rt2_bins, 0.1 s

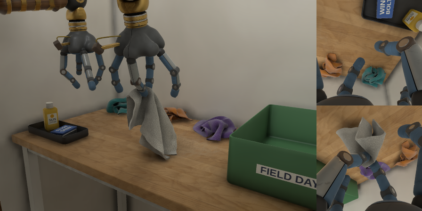R 438 -63 199, 28 5 -96, 94 17 29, 4, tips 0 -11 179, 85 0 180, -1 13 181, -84 0 180. L 488 230 185, 8 0 -100, -82 57 -7, 37, tips 0 28 179, 144 0 160, 0 -28 179, -144 0 159. Base. Camera -181 -481 339, 83 50 -25, 52 -86 0

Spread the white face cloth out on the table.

0 128 128 128 128 128 128 255 128 128 128 128 128 128 128 128 128 128 128 128 128 128 128 128 128 128 207 128 128 128 128 128 128 128 128 128 128 128 128 128 128 128
